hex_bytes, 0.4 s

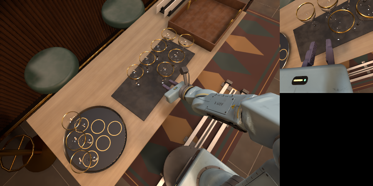R 111 570 280, -51 52 69, 81 1 59, 27. Base. Camera 731, -5 93 38, 100 5 0

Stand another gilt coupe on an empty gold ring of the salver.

7A499B87F7C67FC830A00800800800
